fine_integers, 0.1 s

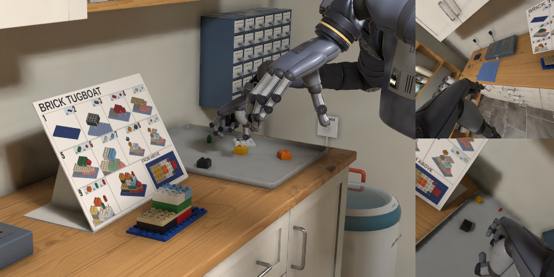R 363 -501 73, 0 0 -100, 78 -63 0, 23, tips 16 20 107, 17 74 108, 6 43 74, -10 40 66, -22 39 59. L 461 282 329, 0 0 -100, -100 0 0, 96, tips 15 12 123, 21 -106 124, 4 -106 125, -13 -107 122, -28 -104 102. Camera 800 1291 589, -20 -94 -27, -98 20 2
36266,-50150,7341,-28330,-13546,-47,2306,1619,2046,10660,1673,7362,10789,630,4342,7405,-984,4003,6563,-2155,3896,5936,46052,28229,32905,22216,-22210,13,9600,1505,1198,12309,2111,-10565,12424,396,-10619,12530,-1256,-10691,12154,-2816,-10438,10221

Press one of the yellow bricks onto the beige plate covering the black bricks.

33442,-55022,6973,-28404,-13499,14,2333,1621,2024,10668,1674,7377,10794,630,4325,7329,-985,4004,6573,-2110,3897,5867,46067,28211,32847,22218,-22215,8,9600,1503,1197,12309,2112,-10565,12424,396,-10618,12530,-1257,-10691,12154,-2817,-10438,10222
